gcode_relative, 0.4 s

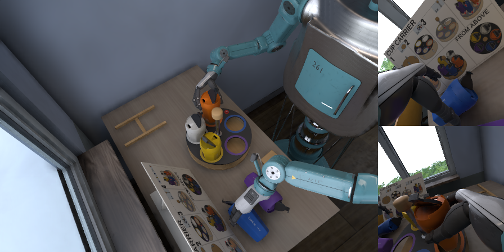R 420 -264 160, 27 84 -47, 95 -31 -1, 74, tips 15 1 126, 21 90 126, 4 90 125. L 567 143 108, -1 4 -100, -99 -11 0, 96, tips 15 12 123, 22 -104 125, 4 -106 125. Base. Camera 768 298 1015, -21 -51 -83, -83 54 -12

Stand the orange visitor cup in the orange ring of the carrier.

T1 G91 G1 X0.3 Y-0.2 Z-33.1 A0.9 B-0.1 C0.0 S59.2
